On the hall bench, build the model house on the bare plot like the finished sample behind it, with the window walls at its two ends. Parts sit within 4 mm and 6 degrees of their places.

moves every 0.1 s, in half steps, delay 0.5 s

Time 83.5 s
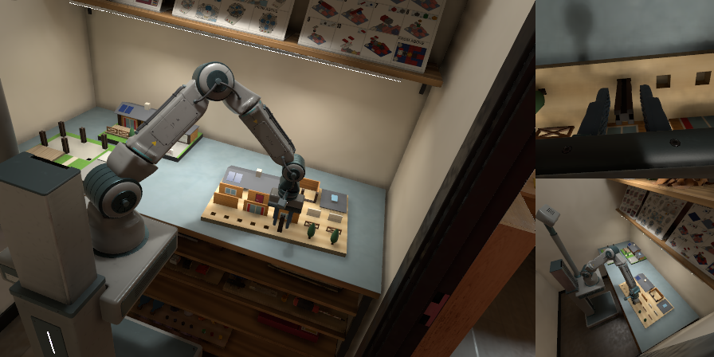C534 R542700485500600500402500519015e477583484

R498478501
R494470502
R486466505
R461466515e460472503
R434468522e441464505
R413474531498502501500
R404478535
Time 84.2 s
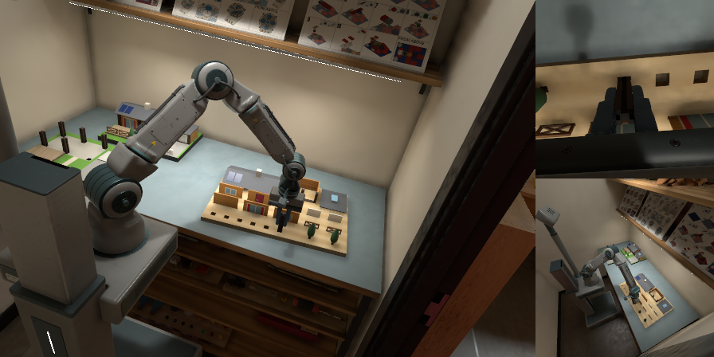C534 R542697485500600500402500520015e475581483

R399484536
R399486536
R399490536500502503500
R398492537
R398494537
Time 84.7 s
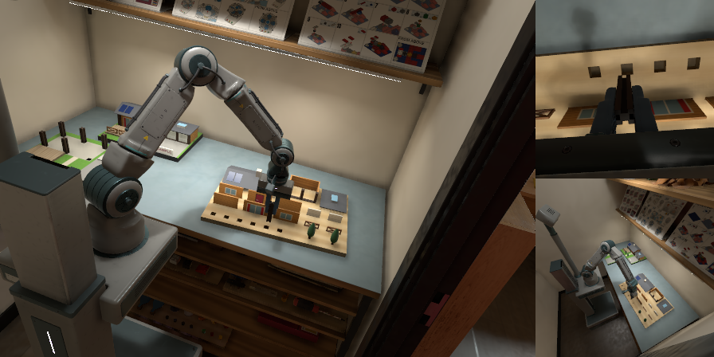C534 R526689490500600500402500520015e459572483

R399492536e438480487
R399494536498502501500
R398496537
R398496537
R398496537501500502500
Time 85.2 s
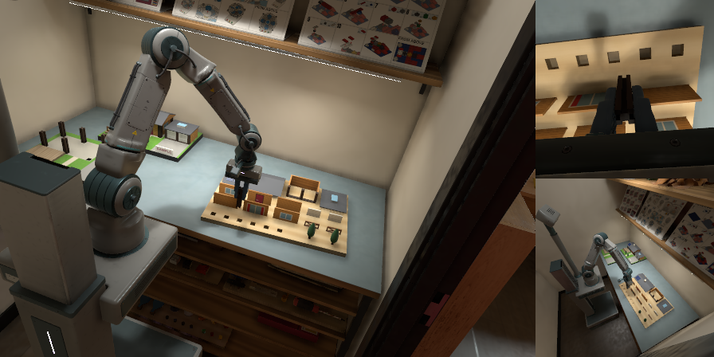C534 R499686500499600500402499521015e441563479

R398496537
R398498537500502503500
R398498537
R398498537
R398498537
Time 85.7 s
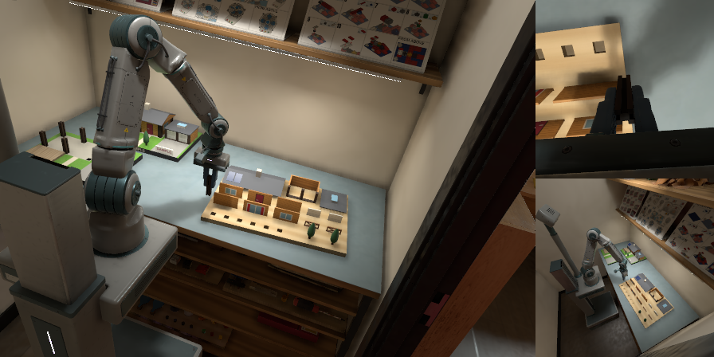C534 R471685510498600499403499522015e427559475

R399500536500502503500
R399500536e456506505
R398500537
R395500537501502502500
R398500537
